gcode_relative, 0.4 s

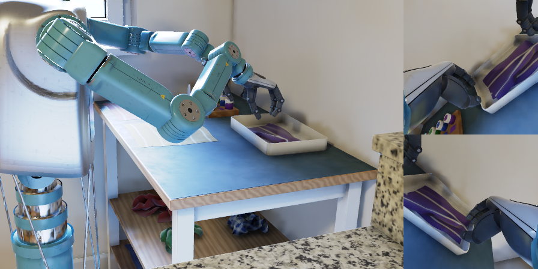R 646 -64 112, 19 1 -98, 98 3 19, 29, tips 15 25 124, 21 69 126, 4 69 125. L 635 137 118, 21 0 -98, -98 -2 -21, 29, tips 15 -25 125, 21 -69 125, 4 -69 126. Base. Camera 34 -1385 508, 29 91 -31, 96 -29 2

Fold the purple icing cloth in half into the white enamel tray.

T1 G91 G1 X32.5 Y-13.3 Z-20.4 A-0.1 B4.6 C0.0 S29.7
